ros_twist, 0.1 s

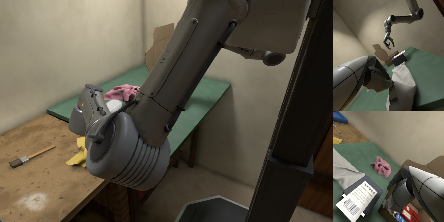R 434 -282 973, -1 0 -100, 99 16 -1, 17, tips 15 28 134, 17 74 136, 7 47 80, -11 43 71. L 451 135 883, 9 -52 -85, -14 84 -53, 0, tips 18 -48 134, 17 -60 136, 7 -49 68, -11 -47 60. Base. Camera -27 700 1350, 41 -77 -50, -88 -48 3

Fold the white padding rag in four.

right_twist: {linear: {x: 0.000, y: 0.000, z: 0.000}, angular: {x: 0.00, y: 0.00, z: 0.00}}
right_gripper: {position: 0.017}
right_thumb: {thumb_x: 0.000, thumb_y: 0.000, thumb_z: 0.000}
right_index: {index_x: 0.000, index_y: 0.000, index_z: 0.000}
right_middle: {middle_x: 0.000, middle_y: 0.000, middle_z: 0.000}
right_ring: {ring_x: 0.000, ring_y: 0.000, ring_z: 0.000}
left_twist: {linear: {x: -0.002, y: 0.032, z: -0.049}, angular: {x: 0.00, y: 0.00, z: 0.00}}
left_gripper: {position: 0.000}
left_thumb: {thumb_x: 0.000, thumb_y: 0.000, thumb_z: 0.000}
left_index: {index_x: 0.000, index_y: 0.000, index_z: 0.000}
left_middle: {middle_x: 0.000, middle_y: 0.000, middle_z: 0.000}
left_ring: {ring_x: 0.000, ring_y: 0.000, ring_z: 0.000}
cmd_vel: {linear: {x: 0.000, y: 0.000}, angular: {z: 0.00}}
